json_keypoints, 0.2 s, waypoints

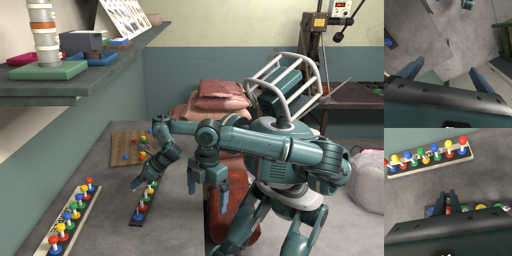R 504 -325 108, 50 -52 -70, -71 -71 2, 11. L 493 43 232, 0 0 -100, 0 100 0, 110. Base. Camera 1004 509 752, -64 -66 -40, -72 70 0
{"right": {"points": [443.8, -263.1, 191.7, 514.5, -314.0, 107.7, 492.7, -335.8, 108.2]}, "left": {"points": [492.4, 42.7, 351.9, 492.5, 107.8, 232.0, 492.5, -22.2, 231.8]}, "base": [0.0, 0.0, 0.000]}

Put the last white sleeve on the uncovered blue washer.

{"right": {"points": [464.3, -221.7, 194.8, 537.0, -269.4, 110.9, 518.3, -290.1, 111.1]}, "left": {"points": [492.3, 42.8, 352.0, 492.4, 107.9, 232.0, 492.4, -22.1, 232.0]}, "base": [0.0, -0.1, 0.000]}
